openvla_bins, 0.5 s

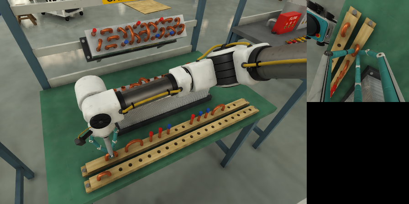R -166 185 656, -2 71 70, -46 -63 63, 9, tips 0 -19 200, 6 3 200, -6 4 200. Base. Camera 620, 2 -71 -70

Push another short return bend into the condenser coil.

131 119 112 128 128 128 0 128 128 128 128 128 128 127 128 127 128 128 128
